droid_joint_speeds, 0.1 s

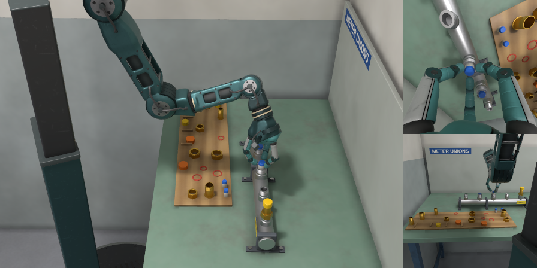R joints 22 16 93 -31 -83 -131, 459 -215 950, 0 0 -100, -26 96 0, 26, tips 0 -21 153, 19 11 153, -18 10 152. Torso joints 811. Base. Camera -158 -1288 1960, 29 75 -60, 93 -36 0

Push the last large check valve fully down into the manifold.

[0.00, 0.04, 0.03, 0.00, -0.06, -0.03, 0.82, 0.000, 0.000, 0.000, 0.000, 0.000, 0.000, 0.000, 0.000, 0.000, 0.000, 0.000, 0.000, 0.00]
